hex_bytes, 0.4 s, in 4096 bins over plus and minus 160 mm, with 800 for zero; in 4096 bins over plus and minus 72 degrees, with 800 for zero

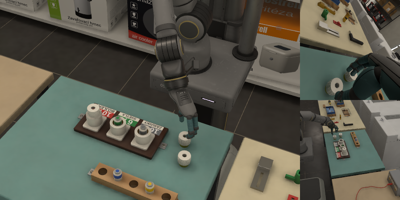R 102 851 782, 0 100 0, 36 0 -93, 47, tips 13 10 104, 18 69 106, 4 69 106. Base. Camera 1775, 0 69 72, 100 0 0

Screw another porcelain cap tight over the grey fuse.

7F5800949800800800687800800800800800800800800800800800800
